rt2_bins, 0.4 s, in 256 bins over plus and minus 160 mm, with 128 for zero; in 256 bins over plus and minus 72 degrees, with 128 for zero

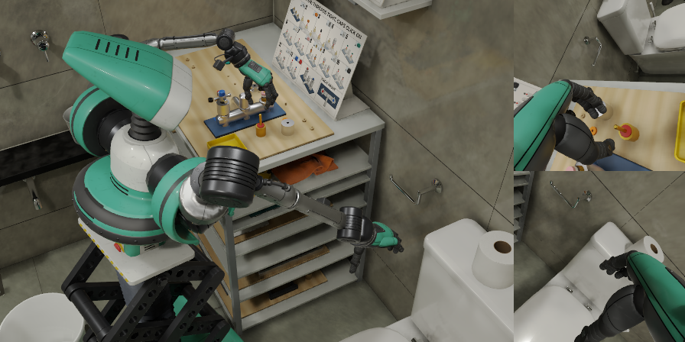R 361 -469 933, 0 0 -100, 100 0 0, 96, tips 15 -12 123, 21 106 124, 4 106 125, -13 107 122, -28 104 102. L 534 159 969, 0 0 -100, -49 87 0, 38, tips 15 -20 124, 24 -74 126, 6 -73 125, -10 -40 65, -21 -39 59. Base. Camera -407 -1041 2045, 45 59 -67, 77 -63 -4

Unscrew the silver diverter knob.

0 128 128 128 128 128 128 0 128 128 128 128 128 128 128 128 128 128 128 128 128 128 128 130 145 133 128 128 100 152 128 128 128 128 128 128 128 128 128 128 128 129 128 128 128 128 128 128
